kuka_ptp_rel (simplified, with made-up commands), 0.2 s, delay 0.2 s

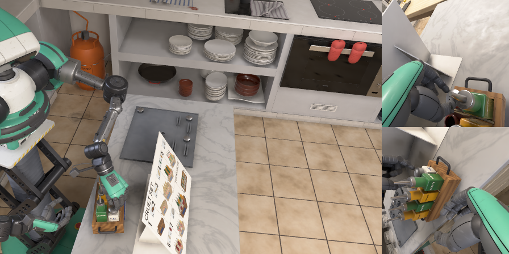R joints -51 67 23 126 121 -37 52, 323 -194 139, -2 100 -7, 68 -4 -74, 30, tips 15 24 125, 21 70 125, 4 69 125, -12 70 122, -28 72 109. L joints 79 12 -90 91 46 -67 61, 482 -121 131, 0 0 -100, -90 44 0, 7, tips 15 -31 124, 15 -62 125, 7 -44 73, -10 -40 65, -21 -39 59. Torso joints 349. Base. Camera 917 -818 1232, -19 73 -66, 94 32 9

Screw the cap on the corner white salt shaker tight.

R: PTP_REL {A1 0.31, A2 0.07, A3 -0.24, A4 -0.31, A5 0.27, A6 -0.14, A7 -0.20}
R: GRIP(30.3)
L: PTP_REL {A1 0.40, A2 3.10, A3 0.44, A4 -2.15, A5 12.37, A6 11.99, A7 -26.41}
L: GRIP(10.5)
